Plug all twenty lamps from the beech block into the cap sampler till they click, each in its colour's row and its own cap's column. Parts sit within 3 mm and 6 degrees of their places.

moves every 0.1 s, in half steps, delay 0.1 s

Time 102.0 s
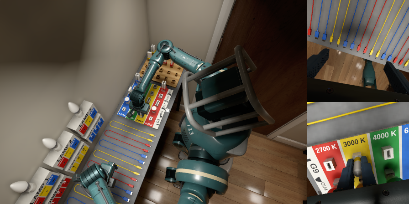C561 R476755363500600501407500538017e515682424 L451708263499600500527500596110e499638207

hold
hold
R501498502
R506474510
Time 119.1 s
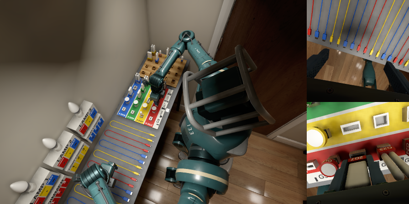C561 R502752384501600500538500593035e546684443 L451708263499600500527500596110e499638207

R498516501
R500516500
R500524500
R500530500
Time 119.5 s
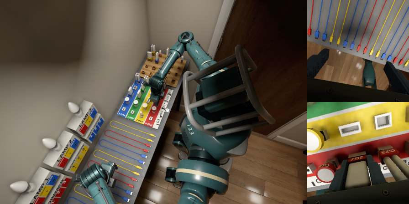C561 R502755384501600500538499593035e545685443 L451708263499600500527500596110e499638207

R500530500
hold
hold
hold
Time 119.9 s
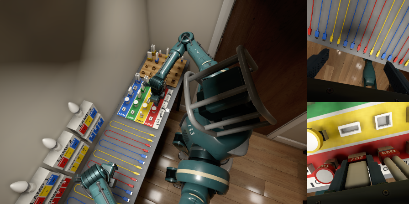C561 R502755385500600501538499593035e545685443 L451708263499600500527500596110e499638207

R500514500
R500500500
R500496500
hold
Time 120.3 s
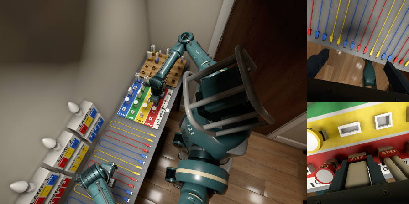C561 R502755385501600501538499593035e545685443 L451708263499600500527500596110e499638207

hold
hold
R499496498499500498511
hold
hold
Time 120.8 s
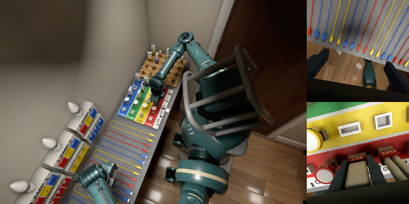C561 R502755384501600501538499593038e545685443 L451708263499600500527500596110e499638207

hold
R501496502
R501470502e505482504
R500440500e506468506
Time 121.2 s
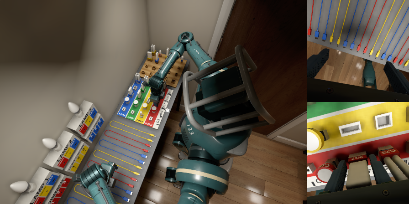C561 R502754385501600500538499593046e546684443 L451708263499600500527500596110e499638207

R500414500
R499400503
R501398518
R502406538
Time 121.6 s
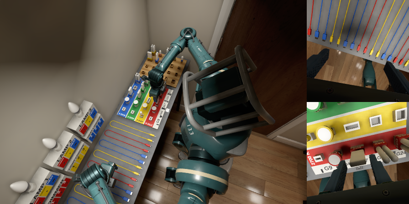C561 R502737385501600500538500593046e547678444 L451708263499600500527500596110e499638207

R501430569500500500500
R501458592
R500486607
R500502611
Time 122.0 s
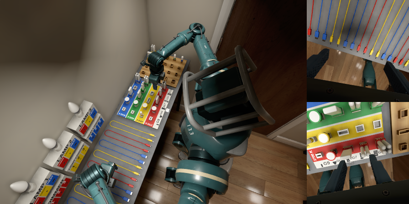C561 R502721401501600500538500593046e562674447 L451708263499600500527500596110e499638207

R500512611
R501516613
R500516611
R500514611
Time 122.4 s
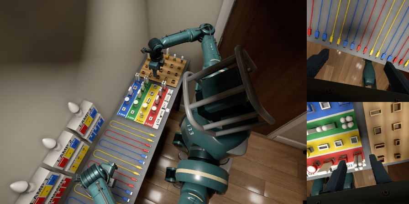C561 R502723421501600499538500593046e572676448 L451708263499600500527500596110e499638207

R500514611501500502500
R501514608
R501516608e505498497
R498516608e495496499
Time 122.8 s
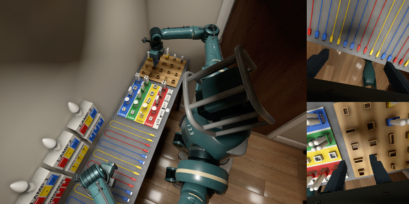C561 R503726445501600499538501593046e577678447 L451708263499600500527500596110e499638207

R500518602e488498500
R500520591503502501500e484502500
R499522570e484502500
R497520546e486502499
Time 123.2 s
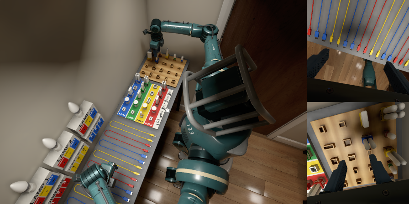C561 R503730467501600499538500592046e575677448 L451708263499600500527500596110e499638207

R499514522e493500500
R500504507
hold
hold
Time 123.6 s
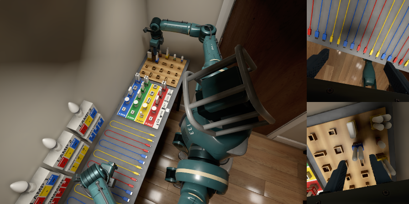C561 R503733473500600500539500592046e573677448 L451708263499600500527500596110e499638207

R499536498
R497570499
R500588500499498498500
R500582500
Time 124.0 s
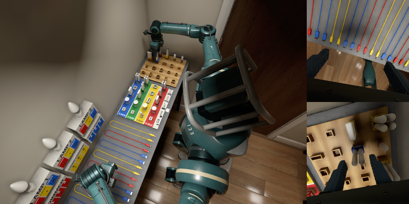C561 R503743473501600500539500592046e572680448 L451708263499600500527500596110e499638207

R500564500
R500540500
R499518498
R499506498
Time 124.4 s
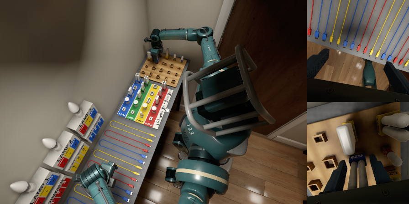C561 R503755473501600500538500593046e570682448 L451708263499600500527500596110e499638207

hold
hold
R500500500498500501460
R500500500498500501460
R501500502500502500460
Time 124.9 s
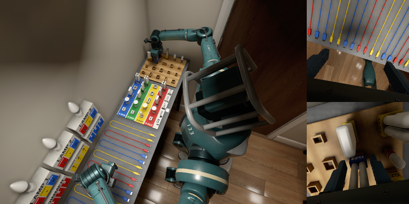C561 R503755473501600499538500593040e570682448 L451708263499600500527500596110e499638207

R500500500500502500465
R500500500500500500500
hold
R500484500
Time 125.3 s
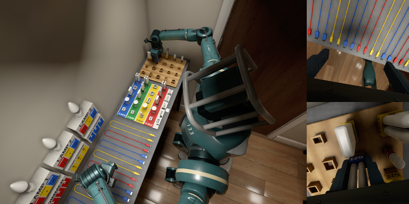C561 R503755473501600499538500592031e570682448 L451708263499600500527500596110e499638207

R500454500
R496424493
R489408481
R475410461
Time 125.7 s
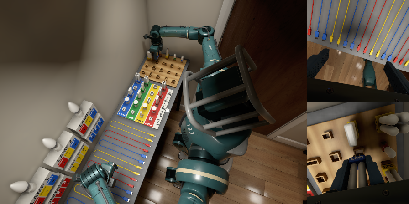C561 R502743472500600499538500592031e572680448 L451708263499600500527500596110e499638207

R458424441e477480500 Le500502500
R448444424
R443462415
R441476407
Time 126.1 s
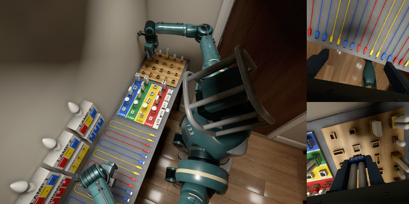C561 R492728456501600500538500592031e565676447 L451708263499600500527500596110e499638207

R439482408
R438484407
R439486408e434486486
R439492408
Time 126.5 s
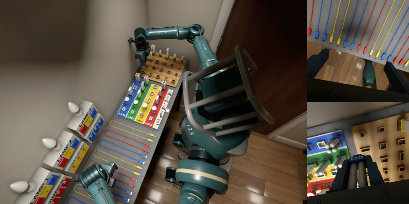C561 R479724437501600500538500592031e552674445 L451708263499600500527500596110e499638207

R438500407
R442522413
R453552428
R469578451
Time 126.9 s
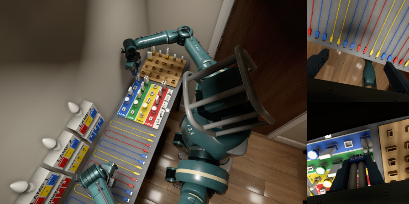C561 R466729419501600500538500592031e538675440 L451708263499600500527500596110e499638207

R484590477e478528490
R494580494e490524494
R499564498
R500542500
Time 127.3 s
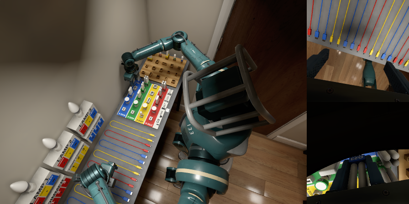C561 R464746415501600499538500592031e534681439 L451708263499600500527500596110e499637207

hold
R500502500
hold
hold
R500502500
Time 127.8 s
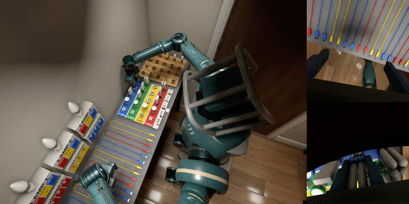C561 R464748416500600500538500592031e534682438 L451708263499600500527500596110e499638207

R500508500
R500514500
R500520500
R500524500
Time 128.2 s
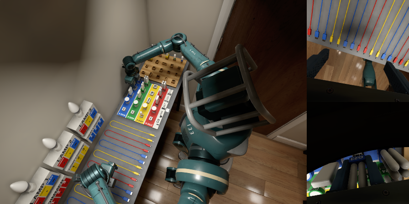C561 R464751416500600500538500592031e534683438 L451708263499600500527500596110e499638207

R503526501
R500532500
R500532500
R500532500
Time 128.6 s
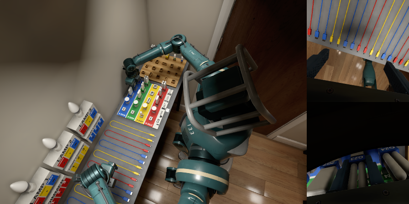C561 R464754416500600500538500592031e534685438 L451708262499600500527500596110e499637207

hold
hold
hold
R500514500
R500498500
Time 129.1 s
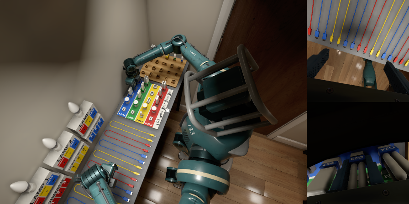C561 R464754416500600500538500592031e534685438 L451708262499600500527500596110e499638207

R500496500
hold
hold
R499494498
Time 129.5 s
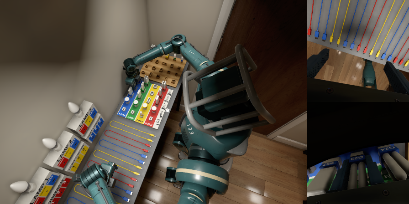C561 R464754416500600500538500592031e534685438 L451708263499600500527500596110e499638207

R499494498499498498511
hold
hold
R503502501500500500500
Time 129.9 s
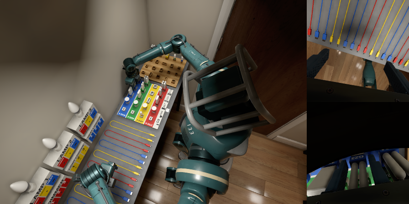C561 R464753415500600500538500593042e534685438 L451708263499600500527500596110e499638207

R501498502
R501474502
R500446500e499472503
R500422500
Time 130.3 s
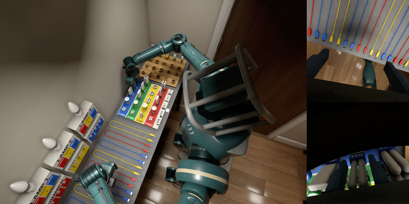C561 R464748416500600500538500593042e535682439 L451708263499600500527500596110e499638207

R501406502
R504400507
R507404519
R517426545
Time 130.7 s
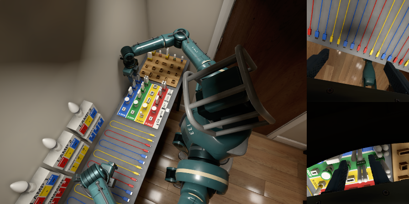C561 R465727417500600499538501593042e537675440 L451708263499600500527500596110e499638207

R529452573
R536484588e548490518
R537508594
R538520596
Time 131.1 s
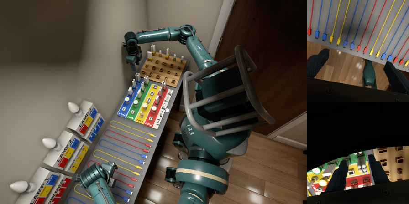C561 R472722435500600499538501593042e546673443 L451708263499600500527500596110e499639207

R537526594
R537530594
R538528592
R539528593
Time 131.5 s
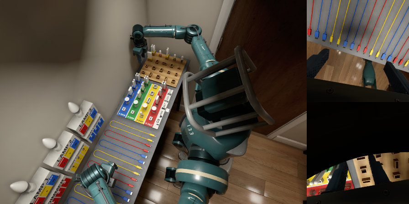C561 R480728455500600499538501593042e554676446 L451708263499600500527500596110e499639207

R536528593e521504504
R532526586e513500502
R530524575503502501500
R525518557
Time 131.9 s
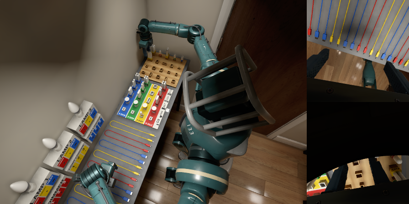C561 R487733473500600499538501592042e557677446 L451708263499600500527500596110e499638207

R516512544
R507506524
hold
hold
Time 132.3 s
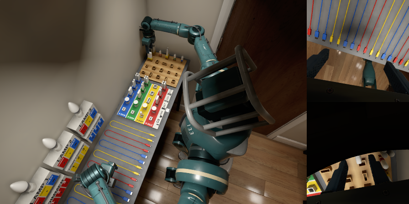C561 R490735479500600500538500592042e557678446 L451708263499600500527500596110e499638207

hold
R500534500499500498488
R500566500
R500582500
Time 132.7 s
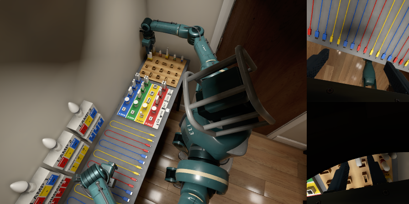C561 R490742479501600500538500592030e556680446 L451708263499600500527500596110e499638207

R500576500
R499560498
R499540498
R500518500
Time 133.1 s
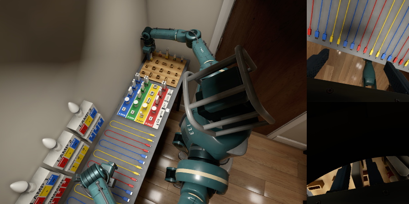C561 R490755479501600500538500592030e555684446 L451708263499600500527500596110e499638207

hold
R500500500
hold
R500500500500500500470
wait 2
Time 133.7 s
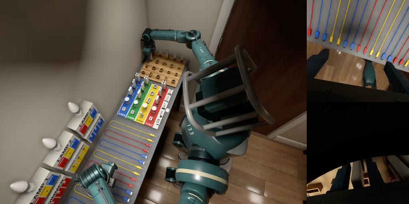C561 R490755479501600500538500592025e555684446 L451708263499600500527500596110e499638207

hold
hold
hold
R500494500
R499470498500498500500
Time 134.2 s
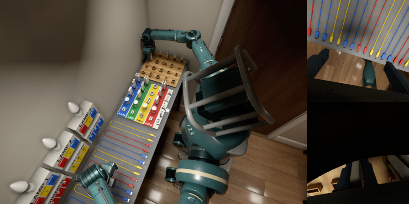C561 R490755479501600500538500592017e555684446 L451708263499600500527500596110e499638207

R499440494500496500500
R500418477500488500500e520468507
R500414456499478498500e524468505
R500428437499468498500e524476502
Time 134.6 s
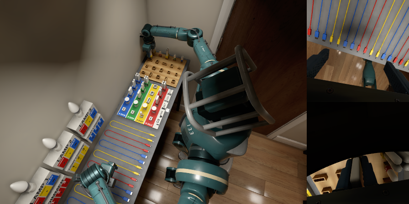C561 R490745477500600500535500594017e557681446 L451708263499600500527500596110e499638207

R499450427500462500500
R499470424500460500500
R498480425500460500500
R498486425500462500500
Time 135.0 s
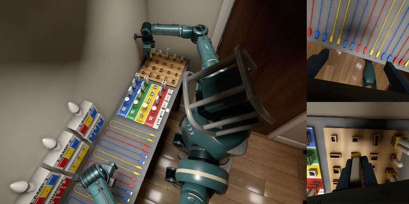C561 R489733462500600500509500600017e562677447 L451708263499600500527500596110e499638207

R497490423498462501500
R498492422497462499500
R499492424499462498500
R499492424500460500500
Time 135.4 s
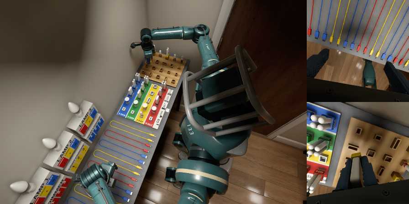C561 R489730446500600500481500598017e563677447 L451708263499600500527500596110e499638207

R498492422498460501500e492490498
R498492422498460501500
R498490425498462501500
R498492425500462500500
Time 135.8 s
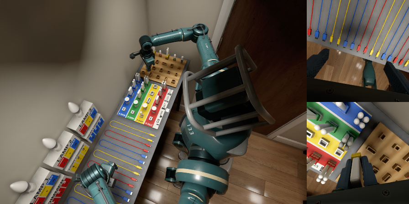C561 R488728427500600500450500586017e560675447 L451708263499600500527500596110e499638207

R498492422500460500500
R498492422499460498500
R499494424497462499500
R499502424498462501500
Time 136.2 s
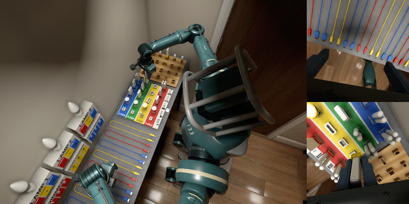C561 R488727411500600500427500568017e553675446 L451708263499600500527500596110e499638207

R498512422498460501500
R498534425500462500500e455502487
R498558434500466500500
R499578454498478501500
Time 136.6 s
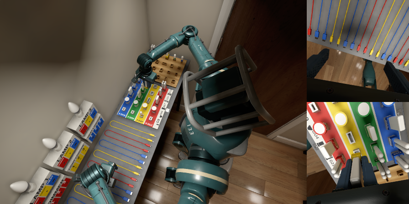C561 R488732395500600500411500545017e544676443 L451708263499600500527500596110e499639207

R500586477497488499500
R500574493
R500554500
R500530500
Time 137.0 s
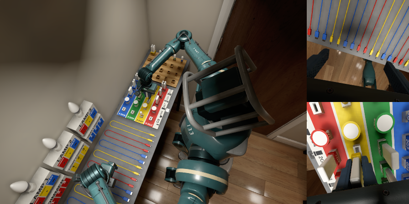C561 R488748390500600499407501537017e541683442 L451708263499600500527500596110e499638207

R500510500
hold
hold
hold
R500504500
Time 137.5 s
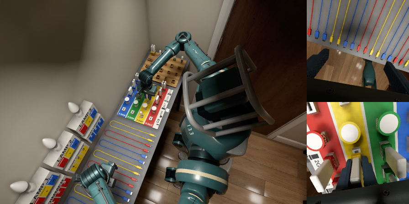C561 R487750390500600499407500538017e541683442 L451708263499600500527500596110e499638207

R500508500503500501500
R501514502
R501518502
R500518500
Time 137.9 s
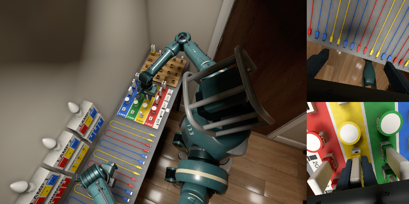C561 R488753390500600500407500538017e540684441 L451708263499600500527500596110e499638207

R499518498
R500524500
R500528500
R500530500
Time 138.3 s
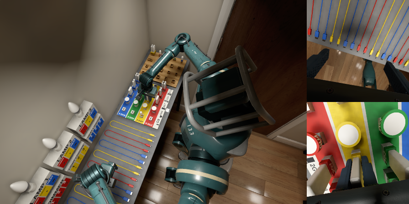C561 R488755390500600501407499538017e540685441 L451708263499600500527500596110e499638207

hold
hold
hold
R500512500
R500500500
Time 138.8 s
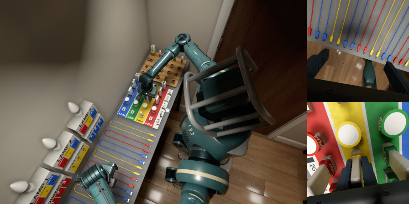C561 R488755390500600501407499538017e540686441 L451708263499600500527500596110e499638207

R500496500
hold
hold
hold
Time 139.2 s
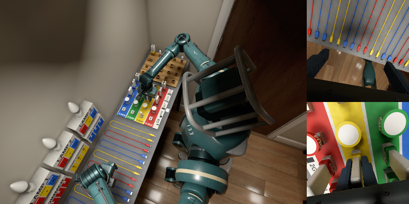C561 R488755390500600501407499538017e540686441 L451708263499600500527500596110e499639207

R500496500499500498511
Re497490499
hold
hold
